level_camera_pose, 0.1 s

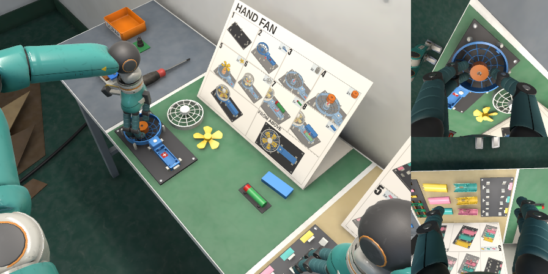R 174 600 155, 0 100 0, -65 0 76, 126, tips 0 -75 146, 12 74 147, -12 74 147. L -212 775 655, -2 100 -1, 28 1 96, 37, tips 0 28 145, 12 -27 147, -12 -26 146. Base. Camera 814, -4 79 62, 100 5 0
R544650289500600500435500576126t500500500i500500500m500500500 L447694414498600499528501596037t500500500i500500500m500500500 B500500500

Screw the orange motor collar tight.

L447694414499600499481501598036t500499500i500502500m500502500
